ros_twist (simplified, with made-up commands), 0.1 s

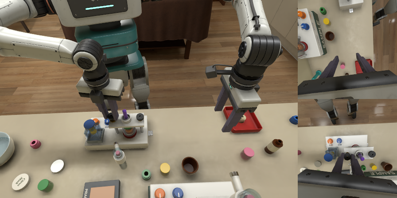R 446 -41 174, 0 0 -100, 40 92 0, 27. L 573 324 196, 0 0 -100, -98 21 0, 72. Base. Camera 819 29 663, -64 13 -76, 24 97 -4

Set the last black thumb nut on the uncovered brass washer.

right_twist: {linear: {x: 0.002, y: -0.001, z: -0.031}, angular: {x: 0.00, y: 0.00, z: 0.00}}
right_gripper: {position: 0.001}
left_twist: {linear: {x: 0.000, y: 0.000, z: 0.000}, angular: {x: 0.00, y: 0.00, z: 0.00}}
left_gripper: {position: 0.072}
cmd_vel: {linear: {x: 0.000, y: 0.000}, angular: {z: 0.00}}
